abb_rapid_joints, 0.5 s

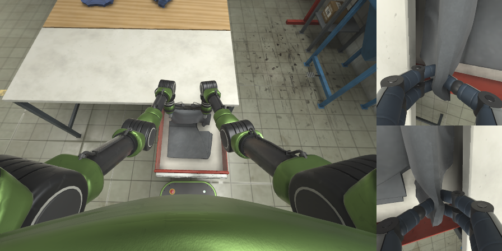R joints -13 30 43 5 -94 13, 603 -101 832, 30 -1 -95, 95 -2 30, 3, tips 0 -13 144, 12 7 146, -12 7 147. L joints -12 30 42 4 -94 11, 607 106 833, 30 0 -95, -95 2 -30, 1, tips 0 9 142, 12 -9 145, -12 -9 145. Torso joints 773. Base. Head 0 66. Camera 95 0 1755, 40 0 -91, 0 -100 0
T_ROB_R: MoveAbsJ [-13.0,29.8,42.6,5.3,-94.1,13.4], vmax, fine, tool0;
T_ROB_R: g_MoveTo 3.4;
T_ROB_R: Set_thumb [0.0,-13.3,143.6];
T_ROB_R: Set_index [11.5,7.0,146.3];
T_ROB_R: Set_middle [-11.5,7.3,146.7];
T_ROB_L: MoveAbsJ [-12.4,30.5,41.6,4.2,-94.1,10.7], vmax, fine, tool0;
T_ROB_L: g_MoveTo 1.0;
T_ROB_L: Set_thumb [0.0,9.3,141.7];
T_ROB_L: Set_index [11.5,-9.1,144.9];
T_ROB_L: Set_middle [-11.5,-8.6,145.3];
Set_torso [772.6];
Set_base [0.0,0.0,0.0];
Set_head [0.0,66.0];

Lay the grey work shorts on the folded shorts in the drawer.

T_ROB_R: MoveAbsJ [-14.3,20.1,56.5,5.7,-97.8,15.0], vmax, fine, tool0;
T_ROB_R: g_MoveTo 0.0;
T_ROB_R: Set_thumb [0.0,15.0,127.4];
T_ROB_R: Set_index [11.5,-17.1,132.6];
T_ROB_R: Set_middle [-11.5,-18.4,132.3];
T_ROB_L: MoveAbsJ [-13.4,20.6,55.9,4.5,-97.9,12.1], vmax, fine, tool0;
T_ROB_L: g_MoveTo 0.0;
T_ROB_L: Set_thumb [0.0,-13.5,128.5];
T_ROB_L: Set_index [11.5,10.9,134.9];
T_ROB_L: Set_middle [-11.5,13.1,133.7];
Set_head [0.2,65.9];
